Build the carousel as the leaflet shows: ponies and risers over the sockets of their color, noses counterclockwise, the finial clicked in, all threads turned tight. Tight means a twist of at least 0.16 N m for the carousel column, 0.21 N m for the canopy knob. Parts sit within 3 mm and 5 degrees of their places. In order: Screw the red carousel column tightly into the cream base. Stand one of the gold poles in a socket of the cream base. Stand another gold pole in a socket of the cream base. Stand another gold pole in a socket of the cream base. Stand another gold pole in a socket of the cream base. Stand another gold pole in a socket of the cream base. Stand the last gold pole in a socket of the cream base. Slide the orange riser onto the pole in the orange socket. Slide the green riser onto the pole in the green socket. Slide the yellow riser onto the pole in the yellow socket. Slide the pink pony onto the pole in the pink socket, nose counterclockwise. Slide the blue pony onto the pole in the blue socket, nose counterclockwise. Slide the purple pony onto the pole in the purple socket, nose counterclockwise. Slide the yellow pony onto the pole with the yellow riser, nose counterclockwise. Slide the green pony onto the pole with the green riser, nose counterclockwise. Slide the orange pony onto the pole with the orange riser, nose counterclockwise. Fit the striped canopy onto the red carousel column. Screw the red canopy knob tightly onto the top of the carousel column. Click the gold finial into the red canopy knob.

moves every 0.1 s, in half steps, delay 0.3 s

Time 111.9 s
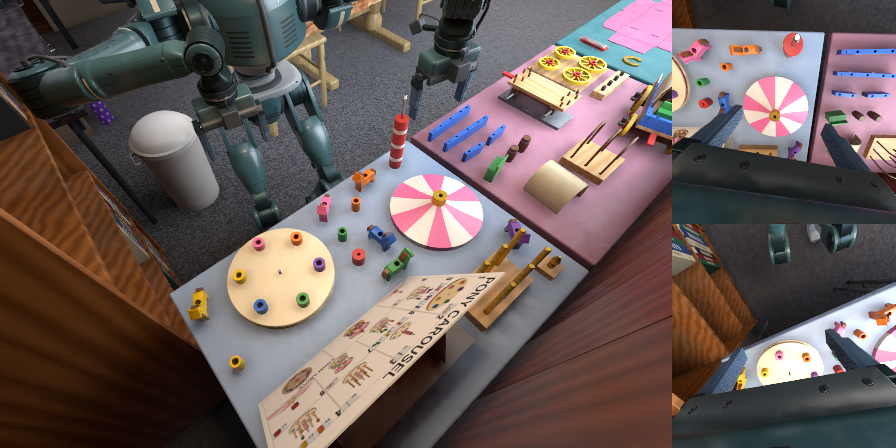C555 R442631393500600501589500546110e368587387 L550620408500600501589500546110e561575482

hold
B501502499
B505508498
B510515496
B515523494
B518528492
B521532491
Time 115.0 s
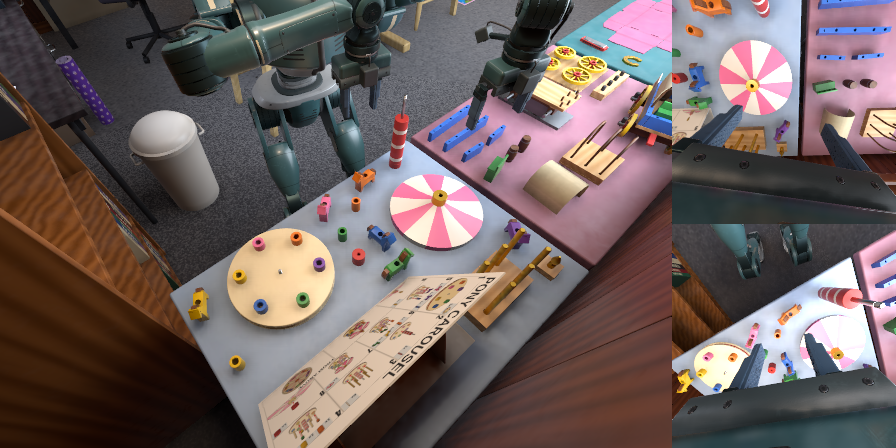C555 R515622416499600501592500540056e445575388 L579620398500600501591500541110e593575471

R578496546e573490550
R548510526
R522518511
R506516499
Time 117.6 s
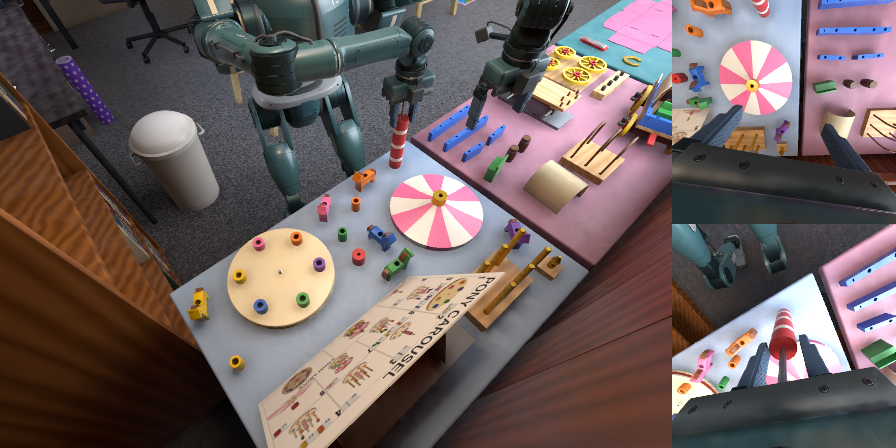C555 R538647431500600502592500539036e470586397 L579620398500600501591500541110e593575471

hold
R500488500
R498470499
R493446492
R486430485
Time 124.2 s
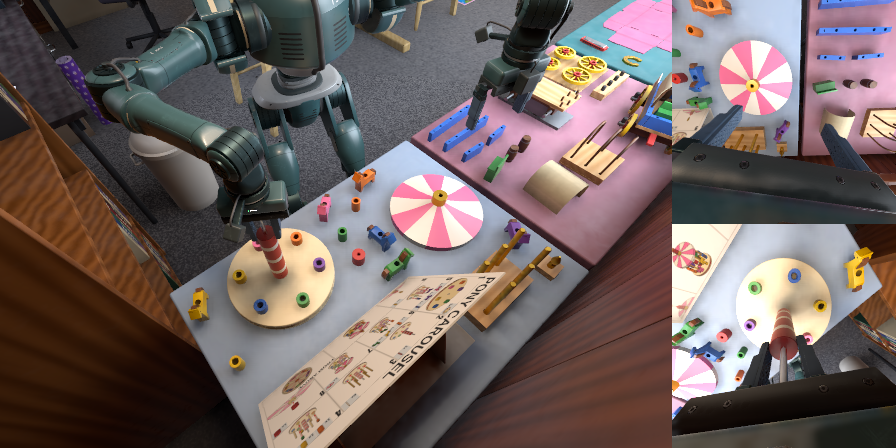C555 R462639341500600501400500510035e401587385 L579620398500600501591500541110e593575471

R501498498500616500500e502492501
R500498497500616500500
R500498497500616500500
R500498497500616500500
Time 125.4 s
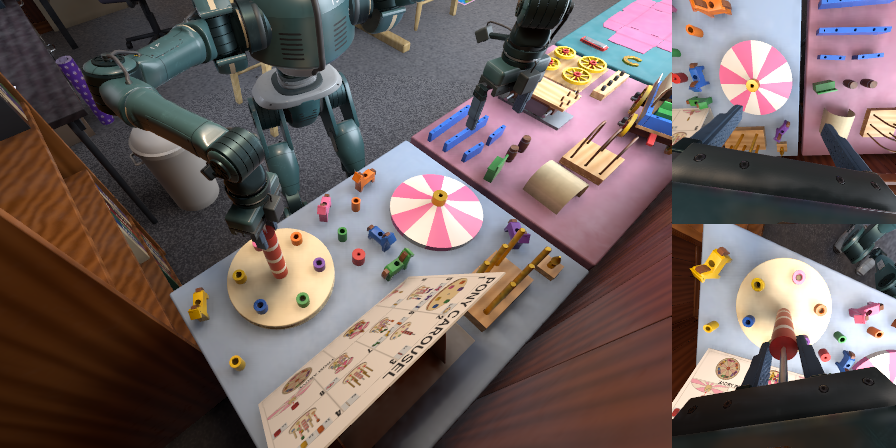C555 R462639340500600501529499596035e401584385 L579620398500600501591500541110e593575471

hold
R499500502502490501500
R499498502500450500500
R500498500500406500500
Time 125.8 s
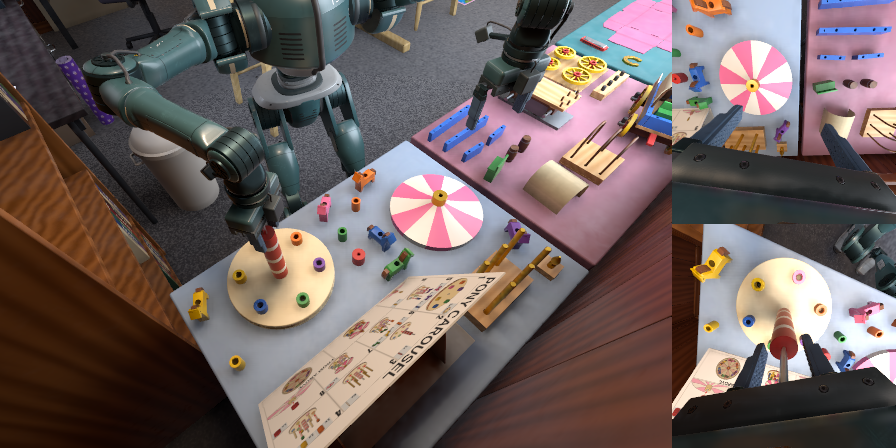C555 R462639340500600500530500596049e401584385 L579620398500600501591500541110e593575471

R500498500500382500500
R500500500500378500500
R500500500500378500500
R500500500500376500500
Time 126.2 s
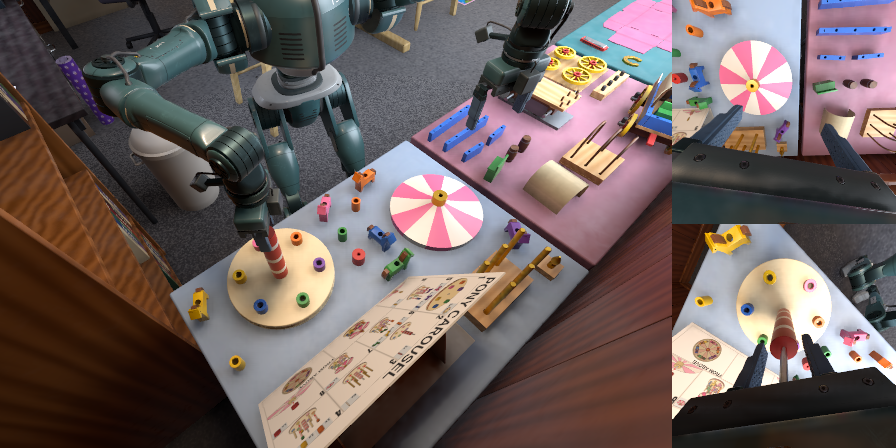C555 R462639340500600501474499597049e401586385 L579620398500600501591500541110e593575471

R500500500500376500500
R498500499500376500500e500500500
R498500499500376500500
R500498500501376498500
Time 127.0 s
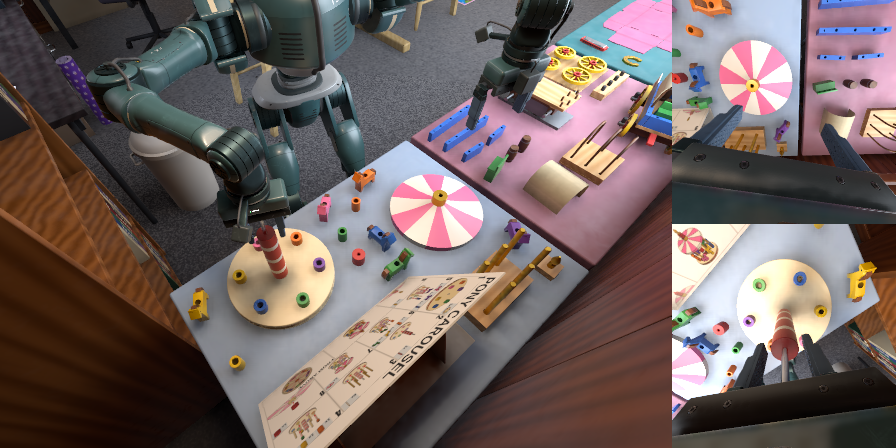C555 R462639340500600502410501456049e402588384 L579620398500600501591500541110e593575471

R500500500500376500500
R500500500500378500500
R500500500500378500500
R499500502500376500500
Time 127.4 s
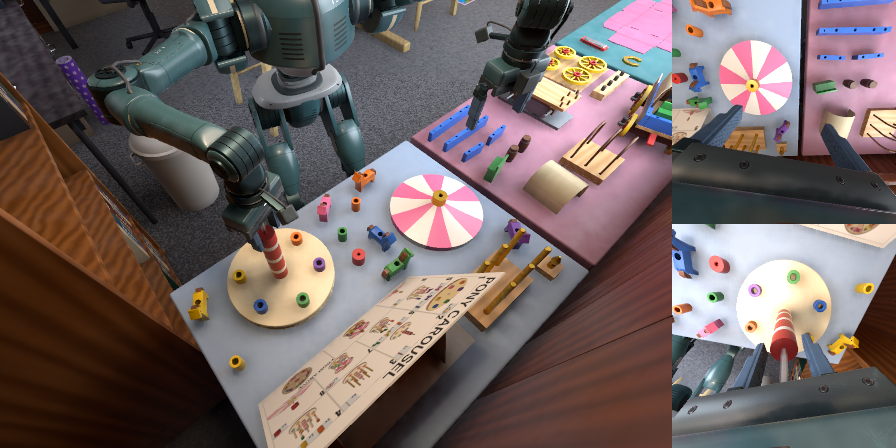C555 R462639340500600501467501406049e401589384 L579620398500600501591500541110e593575471

R499500502500376500500e500498500
R500500500500376500500
R500498500500378500500
R500500500500376500500
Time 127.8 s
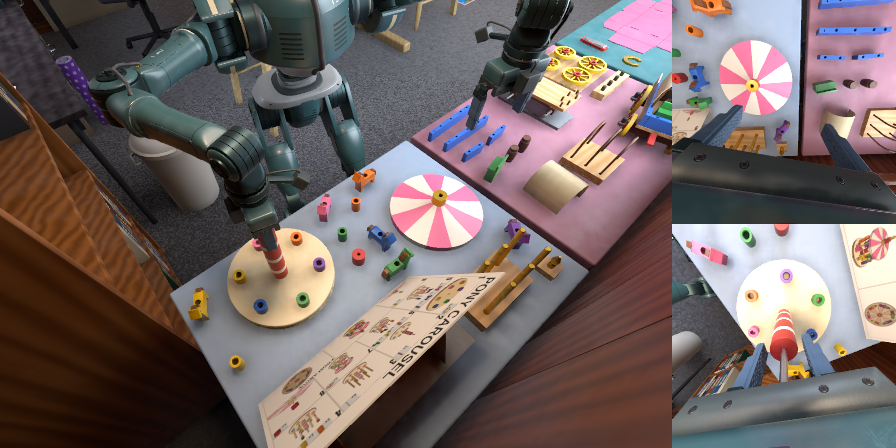C555 R462639340500600501562501421049e401590384 L579620398500600501591500541110e593575471

R498502499500376500500
R500500500500376500500
R500500500500378500500e500498500
R500500500500384500460
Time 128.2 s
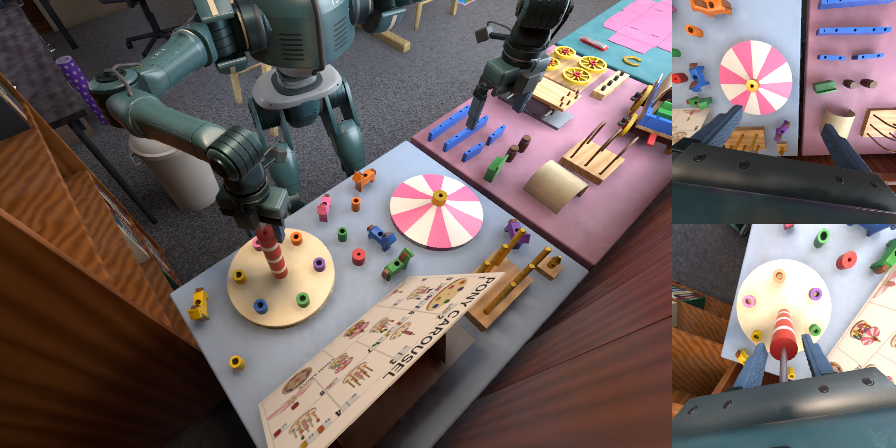C555 R462639340500600500600500498049e401591384 L579620398500600501591500541110e593575471

R500500500500426500460
R500500500500470500460
R500500500500496500464
hold
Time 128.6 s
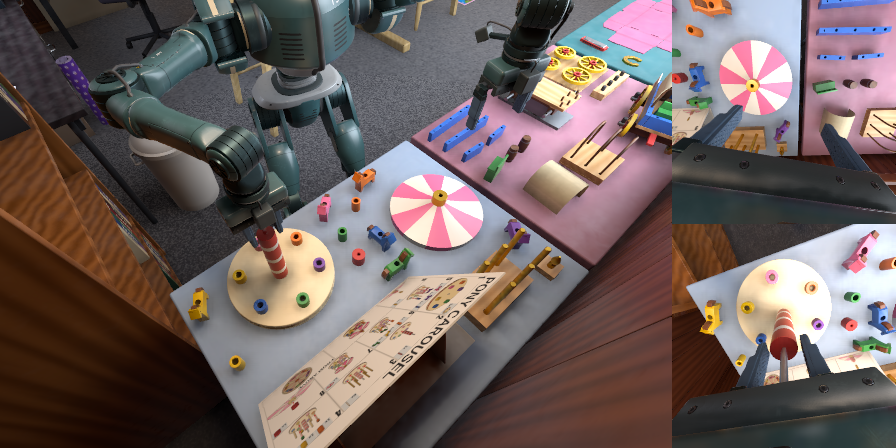C555 R462639340500600500574500567036e401591384 L579620398500600501591500541110e593575471

hold
R500500500500550500500
R502500501502598501500
R502500501502620501500
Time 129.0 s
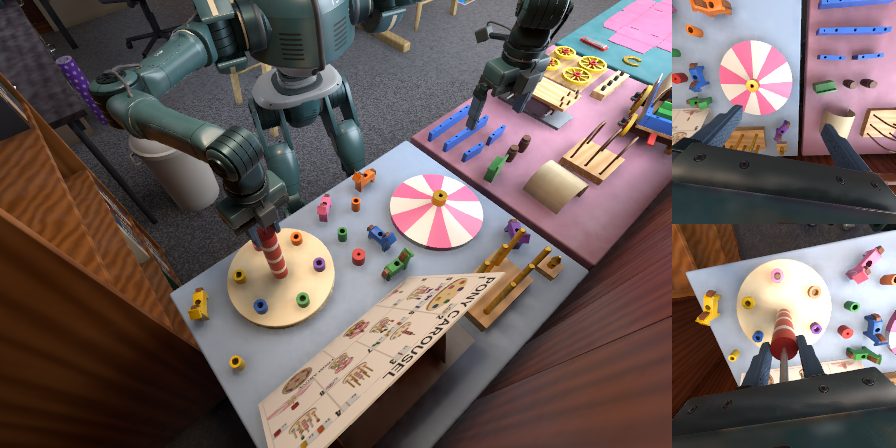C555 R462639340500600500573500568035e401591384 L579620398500600501591500541110e593575471

R502500501500622500500
R502500501500624500500e499492502
R502500501500624500500
R502500501500622500500
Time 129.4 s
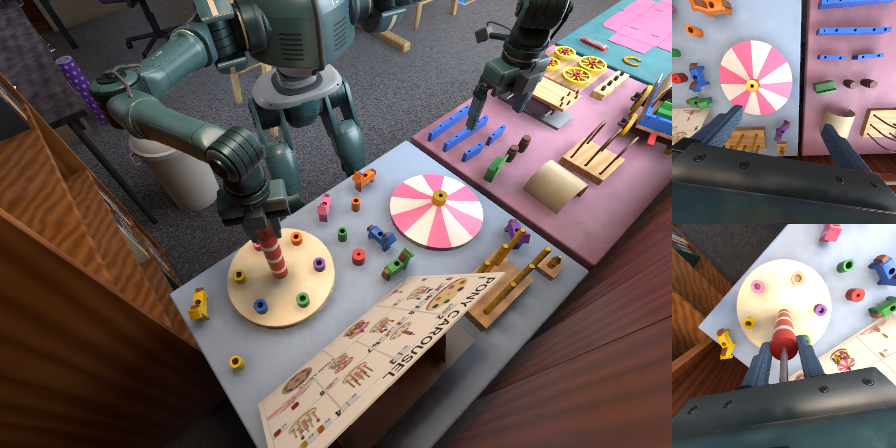C555 R462639340500600501600500498035e401591384 L579620398500600501591500541110e593575471

R503500500500622500500
R503500500500624500500
R503500500500624500500
R503500500500624500500e502490501
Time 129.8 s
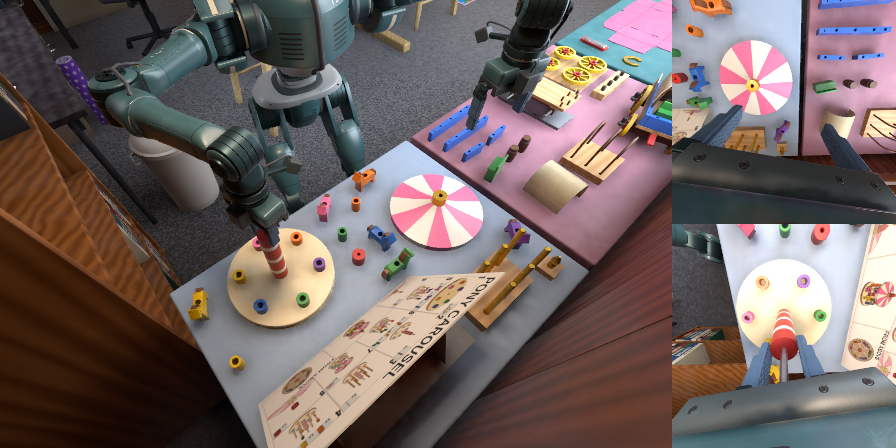C555 R462639340500600501562501421035e401590384 L579620398500600501591500541110e593575471

R503500500500624500500
R501500498500622500500
R501500498500622500500
R501500498500624500500
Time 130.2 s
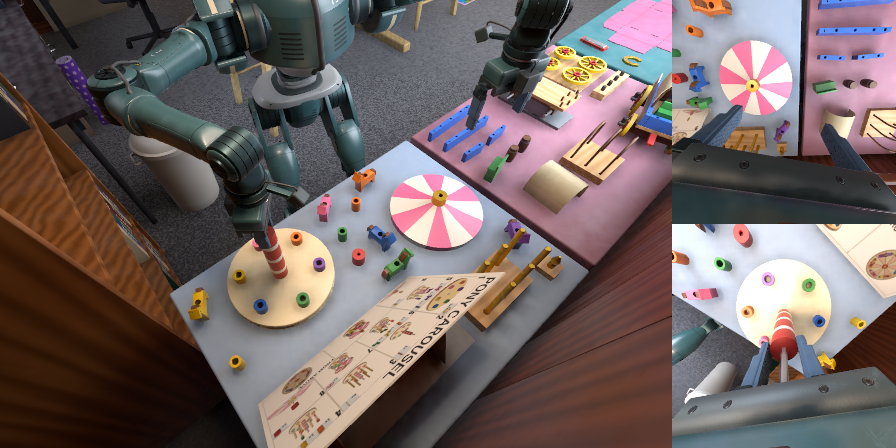C555 R462639340500600501488501401035e401589384 L579620398500600501591500541110e593575471

R501500498500624500500
R501500498500624500500e502492501
R501500498500624500500
R501500498500624500500
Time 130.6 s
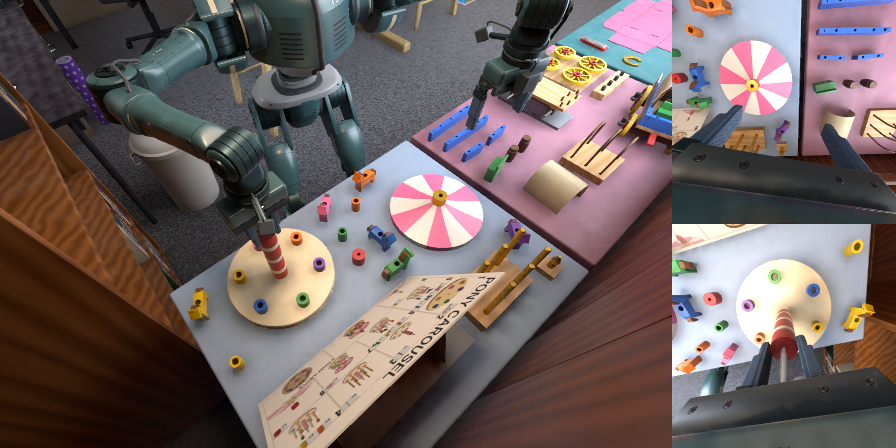C555 R462639340500600501410500456035e401588385 L579620398500600501591500541110e593575471

R501500498500624500500
R500500500500624500500
R500500500500624500500e498490503
R500500500500624500500
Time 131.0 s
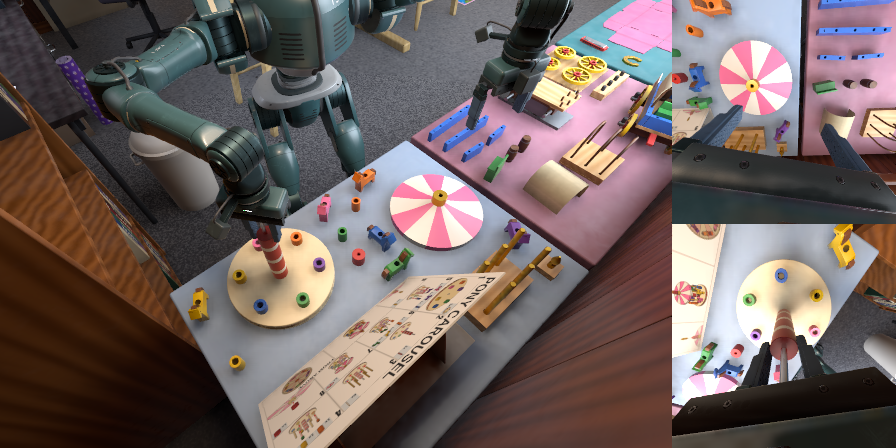C555 R462639340500600501409499541035e401587385 L579620398500600501591500541110e593575471

R500500500500624500500
R500500500500624500500
R500500500500614500500
R500500500500574500500
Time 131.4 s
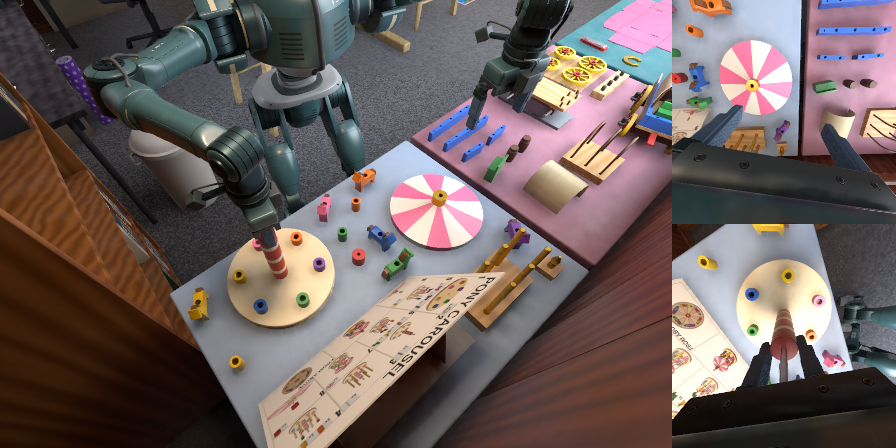C555 R462639340500600501475499597035e401586385 L579620398500600501591500541110e593575471

hold
R500500500500506500500
hold
hold
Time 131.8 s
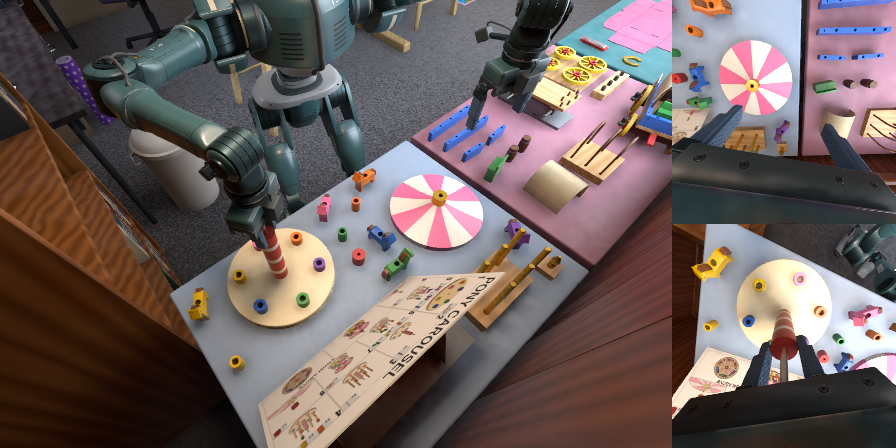C555 R462639340500600501529499596035e401585385 L579620398500600501591500541110e593575471

R500500500500500500514
hold
hold
hold
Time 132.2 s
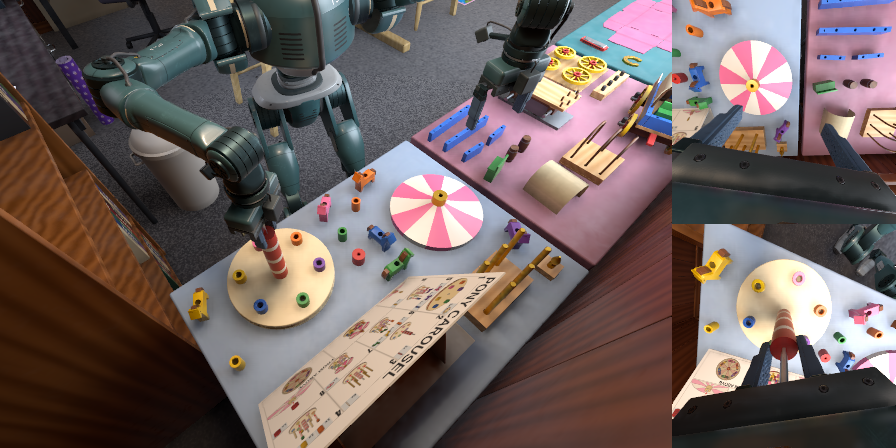C555 R462639340500600501529499596040e401585385 L579620398500600501591500541110e593575471

R500500500500492500500
R500500500500450500500
R500500500500406500500e500500500
R500500500500382500500
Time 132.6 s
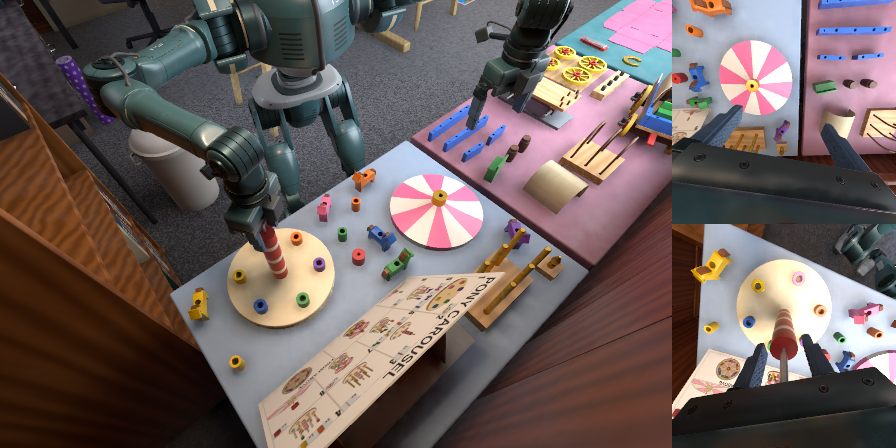C555 R462639340500600501528499596049e401585385 L579620398500600501591500541110e593575471

R500500500500376500500
R500500500500376500500
R497502500500378500500
R500500500500378500500
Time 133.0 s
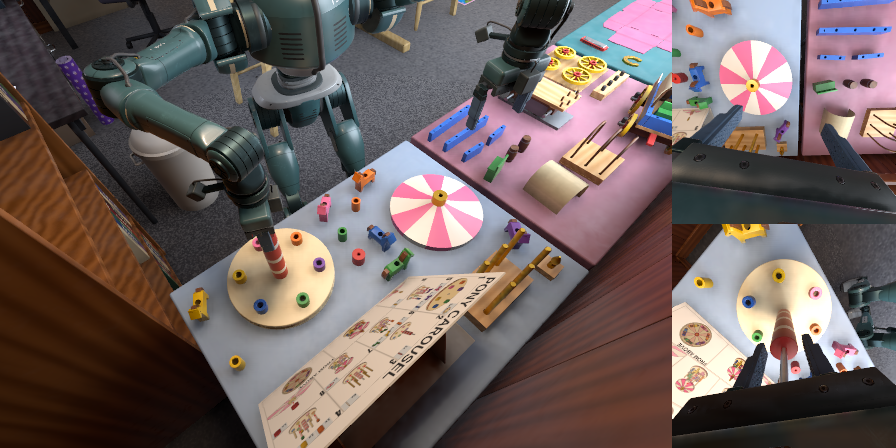C555 R462639340500600501453499588049e401586385 L579620398500600501591500541110e593575471

R500500500500378500500e500500500
R500500500501376498500
R500500500501376498500
R500500500500376500500
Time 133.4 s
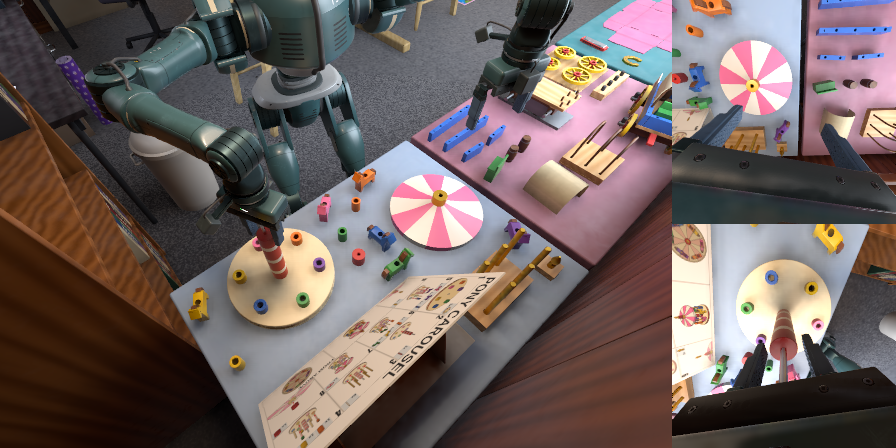C555 R462639340500600501402499521049e401587385 L579620398500600501591500541110e593575471

R500500500500376500500
R500500500500376500500
R500500500498378499500e501500498
R500500500498378499500
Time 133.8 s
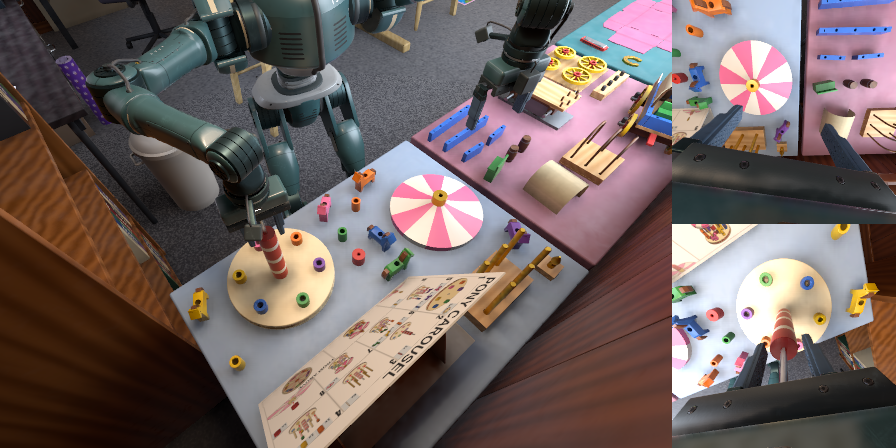C555 R462639340500600502422501437049e401589384 L579620398500600501591500541110e593575471

R500500500500376500500
R500500500500376500500
R500500500500376500500
R500500500500378500500
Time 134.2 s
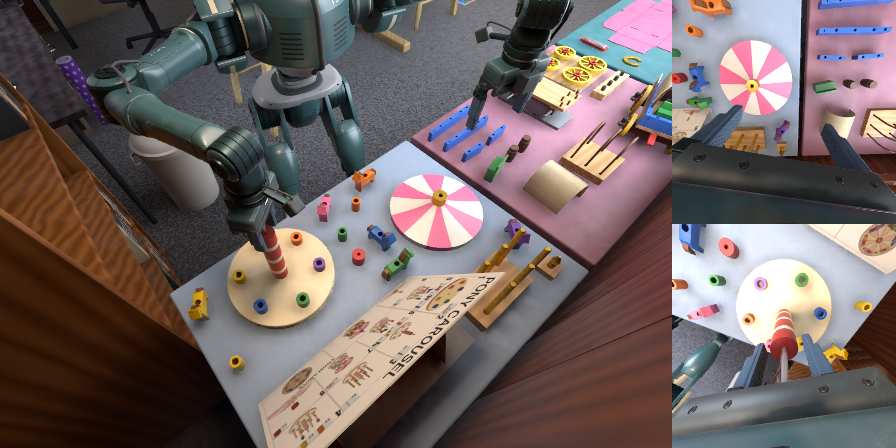C555 R462639340499600501500501400049e401589384 L579620398500600501591500541110e593575471

R500500500500376500500e500500500
R500500500500376500500
R500500500500376500500
R500500500500378500500
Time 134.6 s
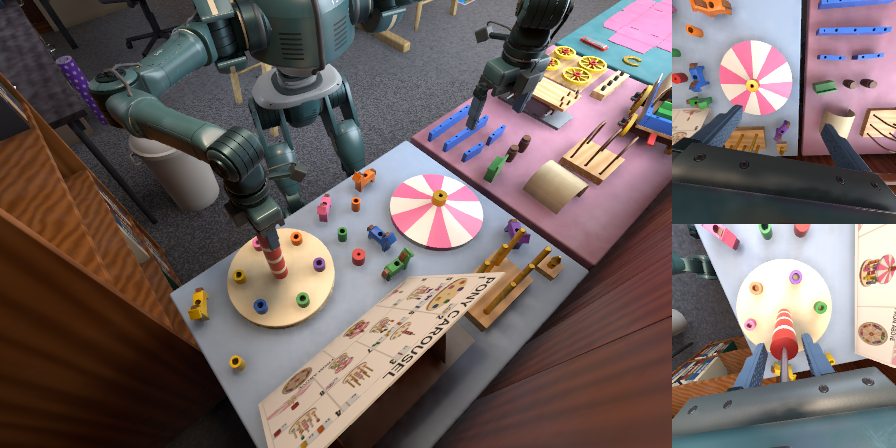C555 R462639340500600501577501436049e401590384 L579620398500600501591500541110e593575471

R500500500500378500500
R500500500500376500500e504496498
R500500500500384500460
R503500500500426500460
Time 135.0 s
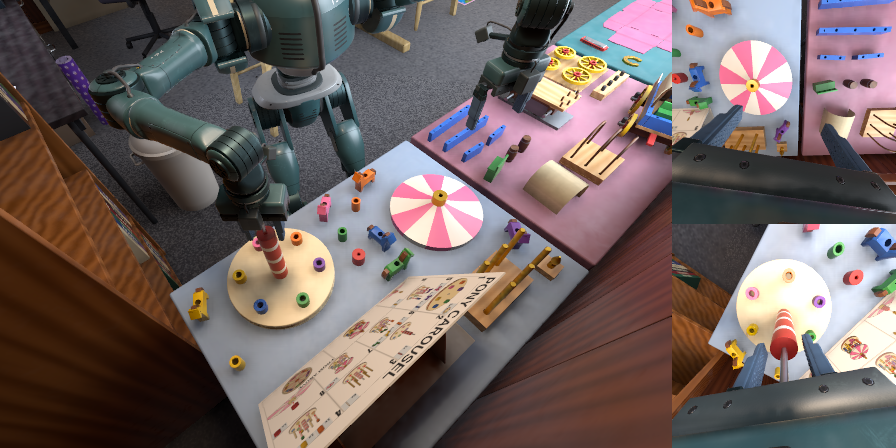C555 R462639340500600500598500519049e401591384 L579620398500600501591500541110e593575471

R500500500500472500460
R500500500500494500464
hold
hold
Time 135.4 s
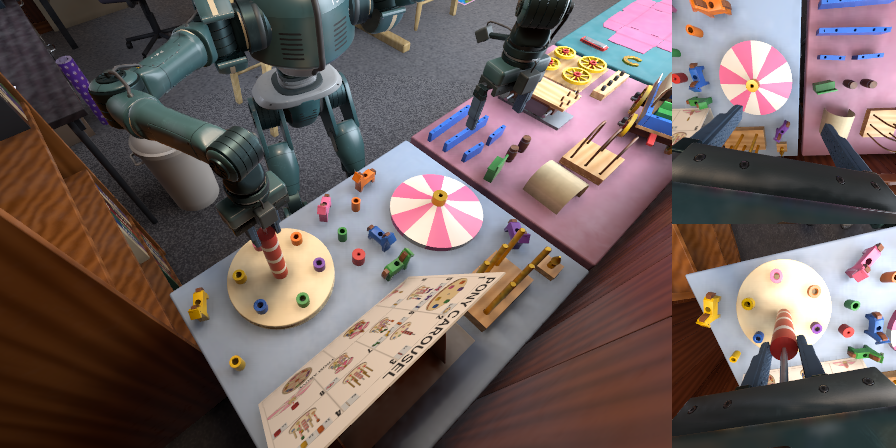C555 R462639340500600501573500568036e401591384 L579620398500600501591500541110e593575471

R500500500500550500500
R500500500500600500500
R502500501500622500500
R502500501500624500500
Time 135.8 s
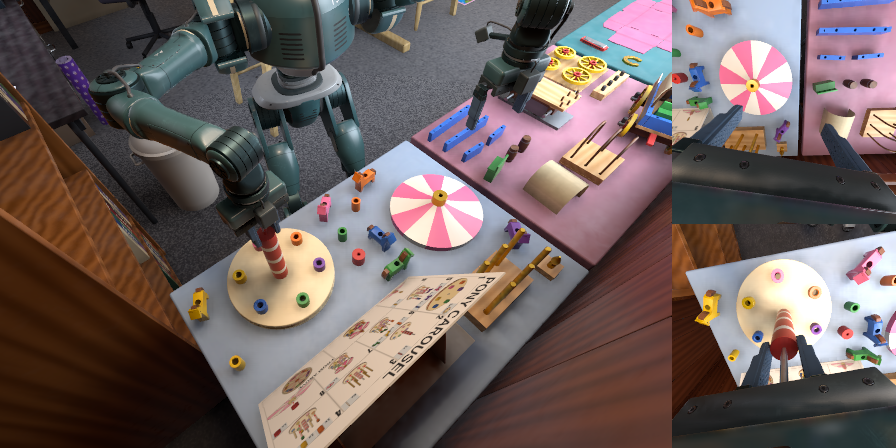C555 R462639340500600501581500559035e401591384 L579620398500600501591500541110e593575471

R502500501500624500500
R502500501502622501500e502494501
R502500501502622501500
R502500501500624500500
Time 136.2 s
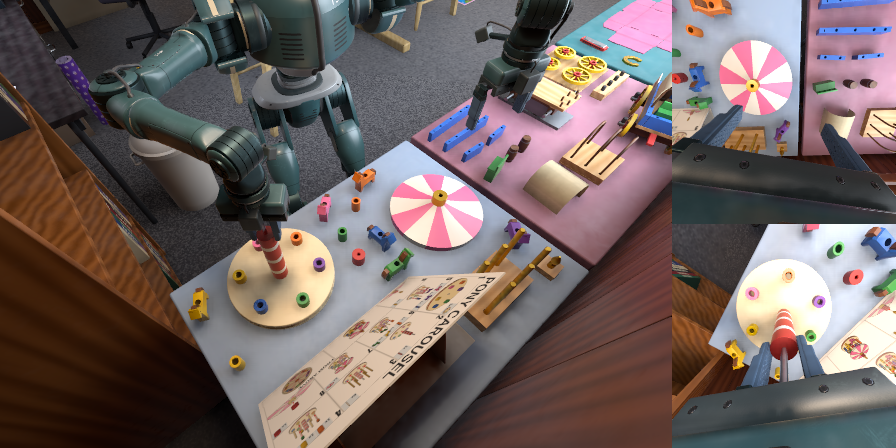C555 R462639340500600500597500475035e401591384 L579620398500600501591500541110e593575471

R502500501500624500500
R502500501500622500500e503492500
R503500500500624500500
R501500498500624500500
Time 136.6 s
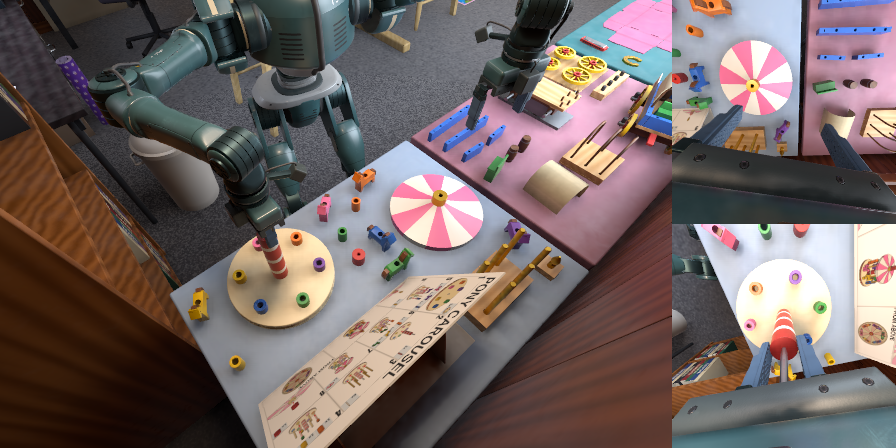C555 R462639340500600500542501409035e401590384 L579620398500600501591500541110e593575471

R501500498500624500500
R501500498500624500500
R501500498500622500500e502490501
R501500498500624500500
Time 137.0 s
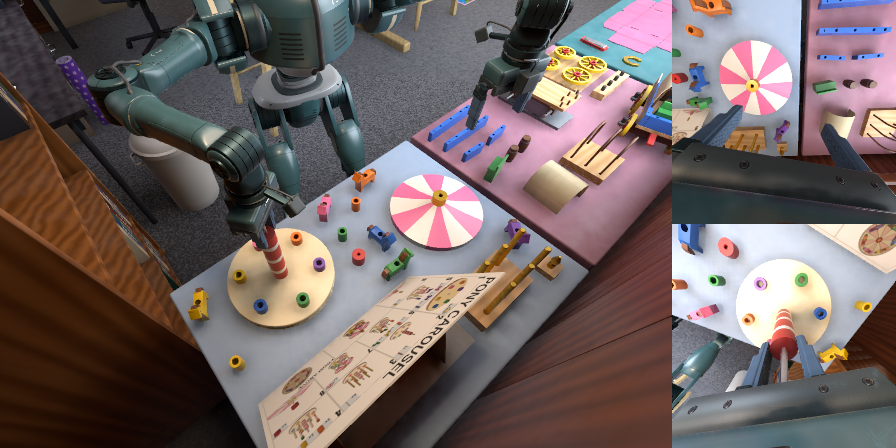C555 R462639340499600501456500410035e401589384 L579620398500600501591500541110e593575471

R501500498500624500500
R500500500500624500500
R500500500500624500500
R500500500500624500500
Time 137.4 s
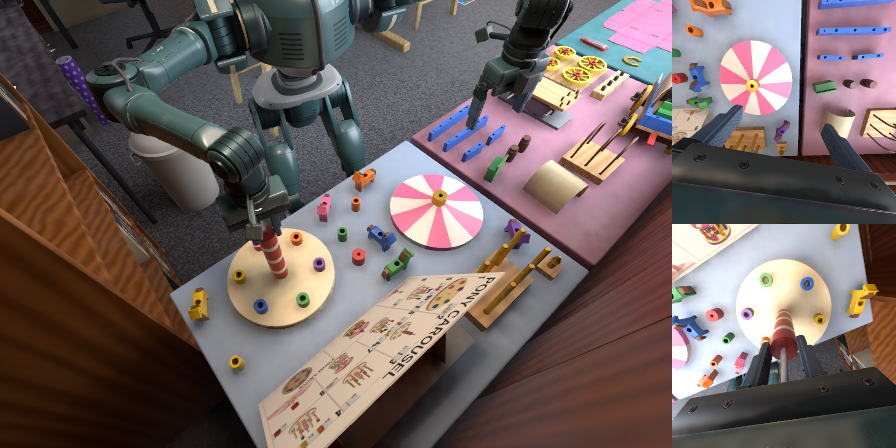C555 R462639340500600501403500477035e401588385 L579620398500600501591500541110e593575471

R500500500500624500500e498490503
R500500500500624500500
R500500500500622500500
R500500500500624500500
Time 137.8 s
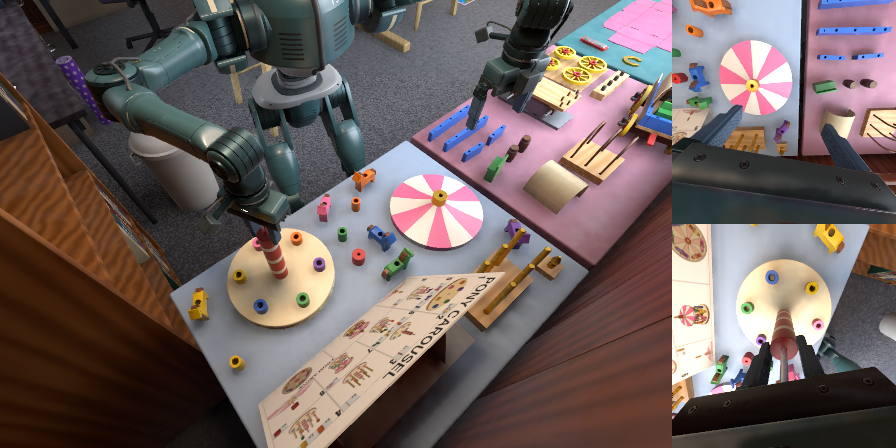C555 R462639340500600501421499561035e401587385 L579620398500600501591500541110e593575471

R500500500500624500500
R500500500500616500500
R500500500500574500500
R500500500500528500500
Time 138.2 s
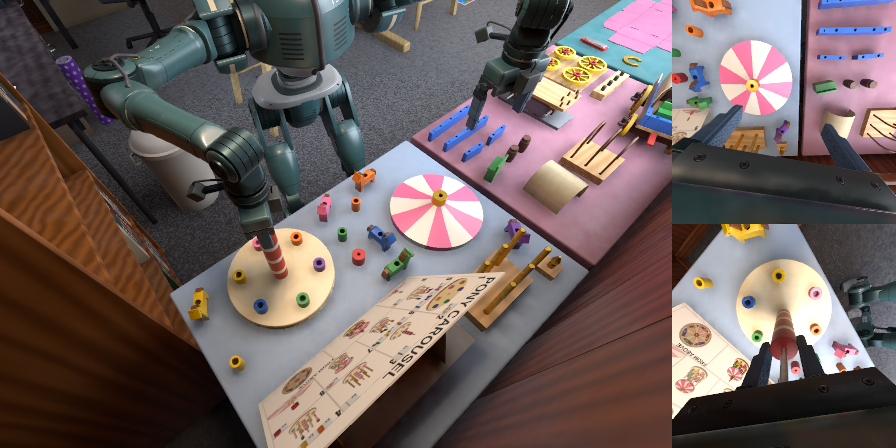C555 R462639340500600501497499600035e401586385 L579620398500600501591500541110e593575471

hold
hold
R500500500500500500514
hold
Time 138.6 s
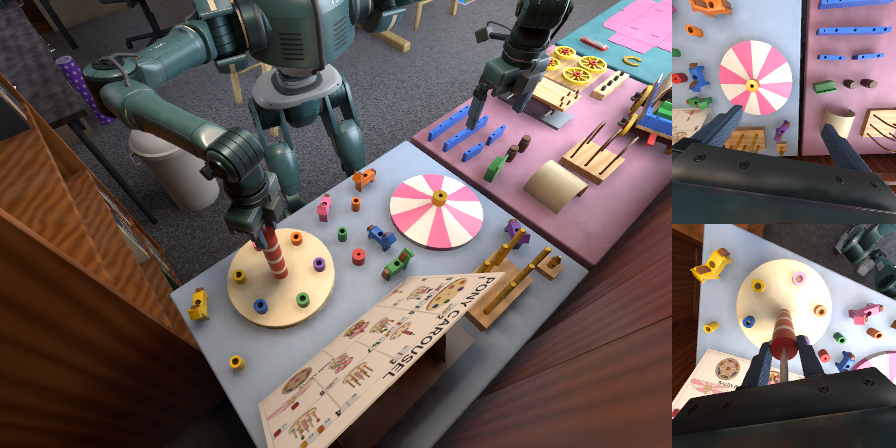C555 R462639340500600501529499596035e401586385 L579620398500600501591500541110e593575471

hold
hold
R500500500500492500500
R500500500500450500500
R500500500500406500500e499498502
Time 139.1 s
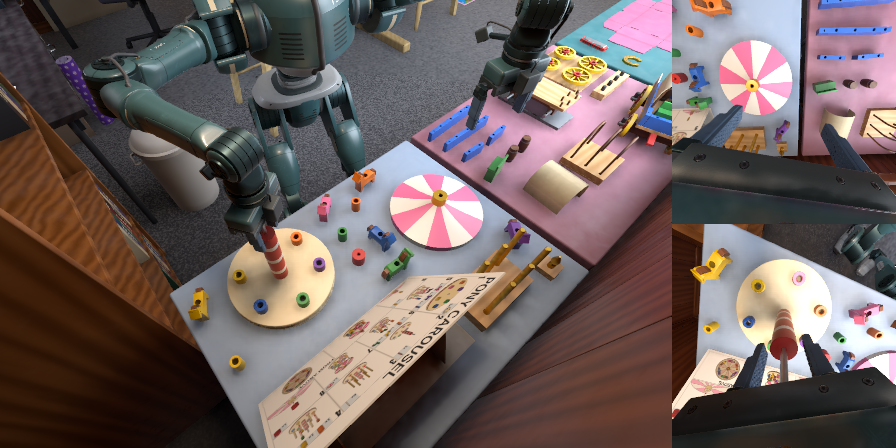C555 R462639340500600501529499596049e401586385 L579620398500600501591500541110e593575471

R500500500500382500500
R500500500500378500500
R500500500500376500500
R500502500500378500500
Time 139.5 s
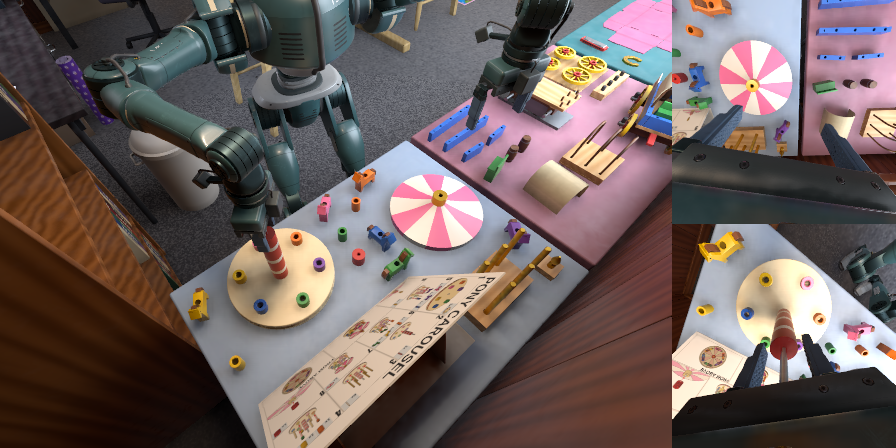C555 R462640340500600501485499599049e401586385 L579620398500600501591500541110e593575471

R500500500500378500500
R498500499500376500500
R500500500500376500500e500500500
R500500500500376500500
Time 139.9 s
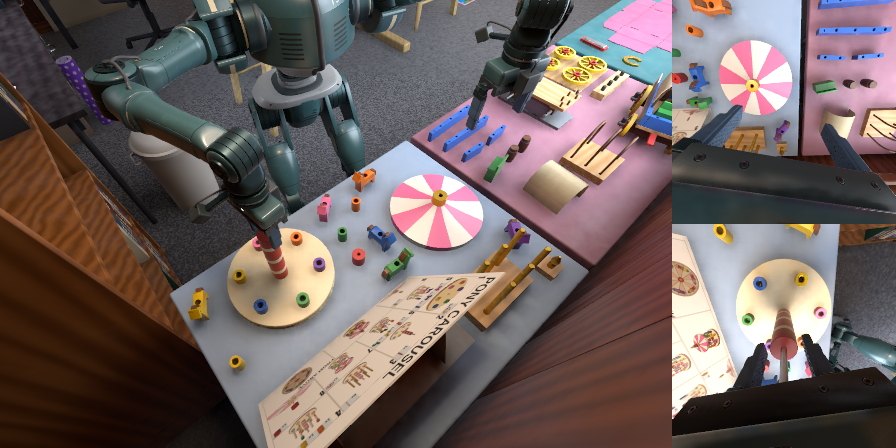C555 R462640340500600501414499551049e401588385 L579620398500600501591500541110e593575471

R500500500500376500500
R500500500501376498500
R500500500501378498500
R500500500498378499500
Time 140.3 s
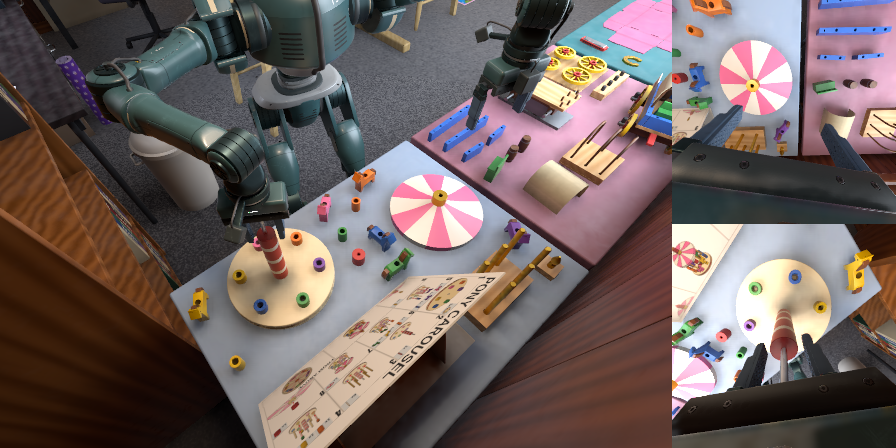C555 R462639340500600501406500465049e401588385 L579620398500600501591500541110e593575471

R500502500498378499500e496500502
R500500500500376500500
R500498500500376500500
R500500500500376500500
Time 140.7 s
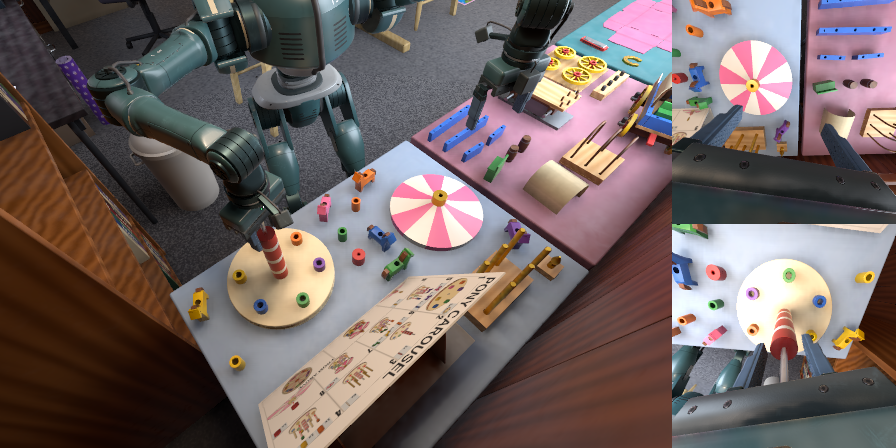C555 R462639340500600501457501410049e401589384 L579620398500600501591500541110e593575471

R500502500500376500500
R500500500500378500500
R500500500500378500500e500498500
R500500500500376500500
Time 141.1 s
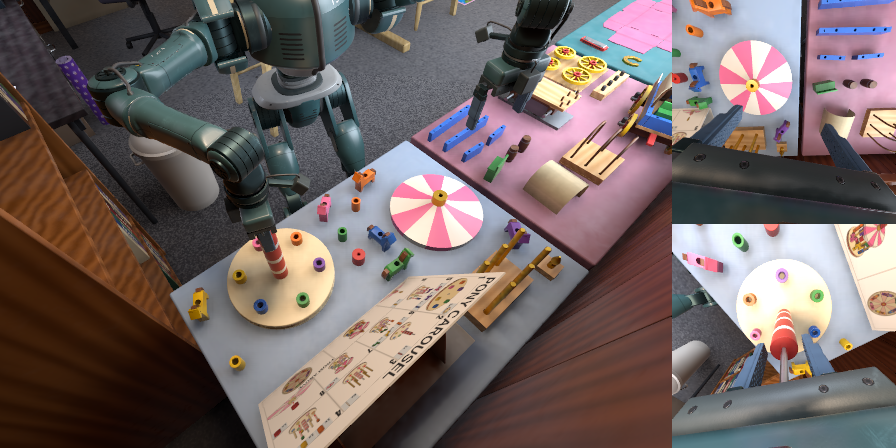C555 R462640340500600501553501415049e401590384 L579620398500600501591500541110e593575471

R500500500500376500500
R500500500500376500500
R500500500500378500500
R500500500500386500460
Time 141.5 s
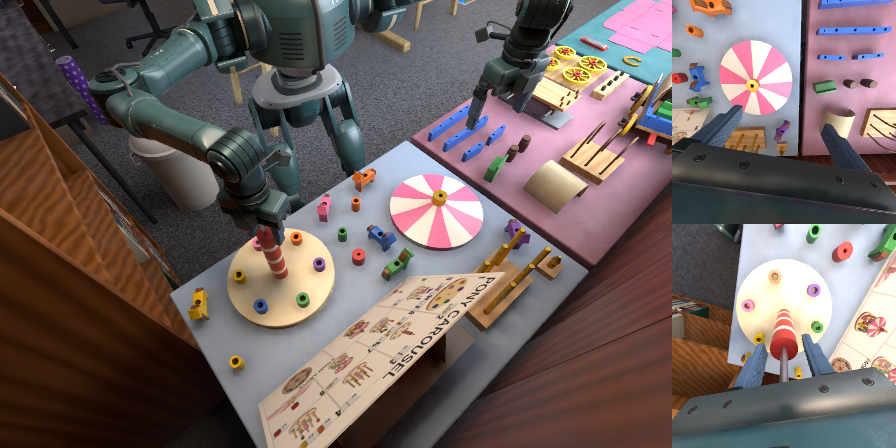C555 R462640340500600501599500487049e401591384 L579620398500600501591500541110e593575471

R500500500500426500460
R500500500500470500460
R500500500500494500461
hold
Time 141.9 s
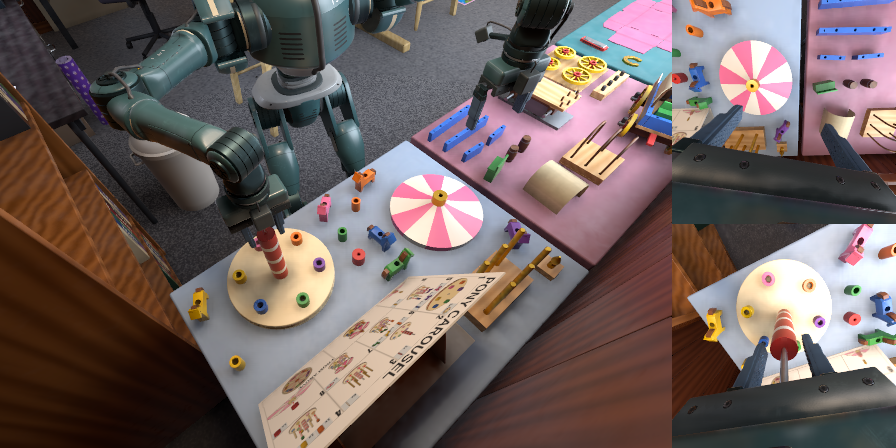C555 R462640340500600501581500558048e401592384 L579620398500600501591500541110e593575471

hold
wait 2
R500500500500550500500
R500500500500600500500e503490500
R500500500500622500500
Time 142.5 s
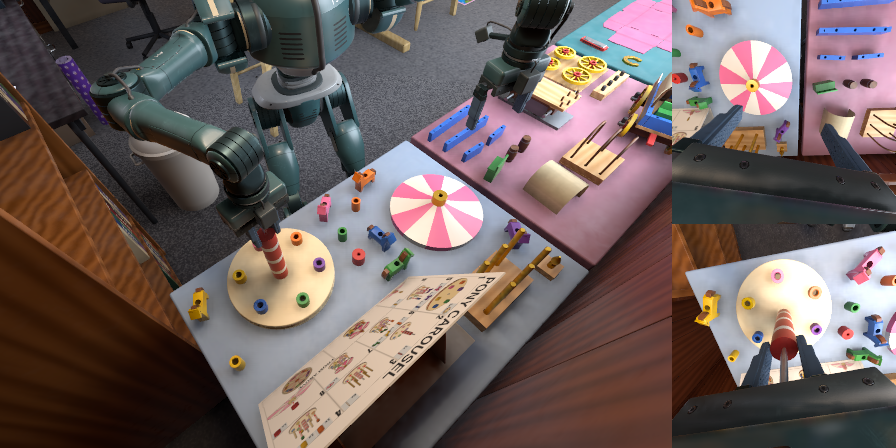C555 R462640340500600501573499569035e401592384 L579620398500600501591500541110e593575471

R502500501500622500500
R502500501500622500500
R500500500500624500500
R500500500502624501500
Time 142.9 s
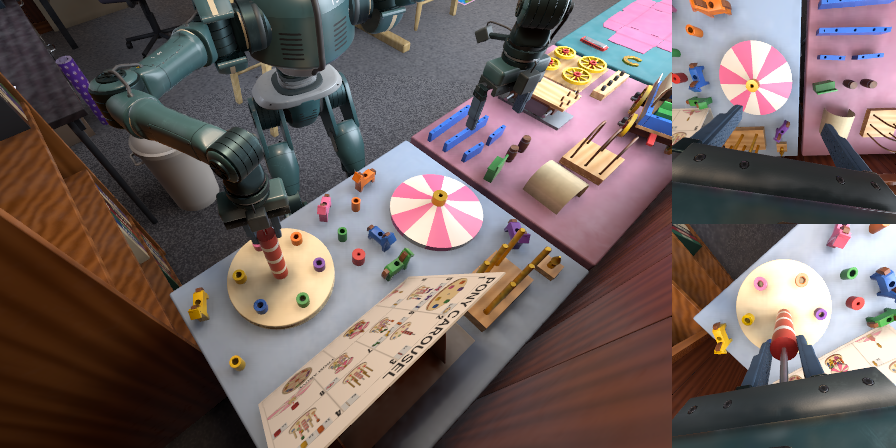C555 R462640340500600501598500519035e401591384 L579620398500600501591500541110e593575471

R500500500502624501500
R502500501500624500500e503490500
R502500501502624501500
R500500500502624501500
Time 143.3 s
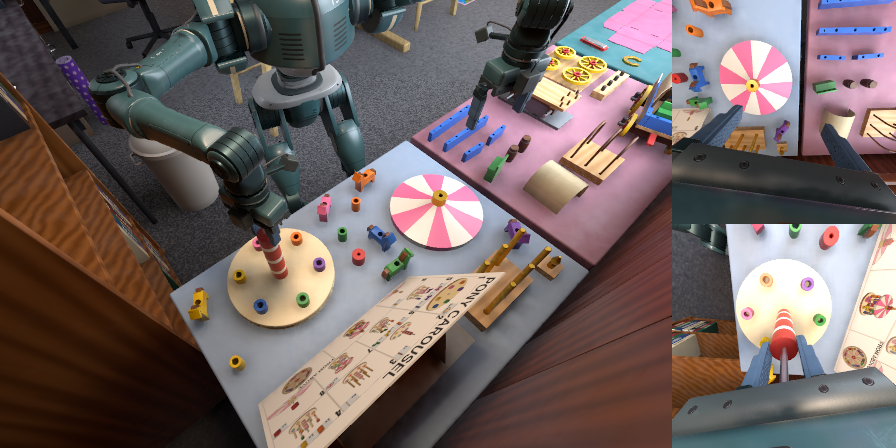C555 R462640340500600501570501428035e401591384 L579620398500600501591500541110e593575471

R500500500500624500500
R500500500500624500500
R500500500500622500500
R500500500500622500500e503492500
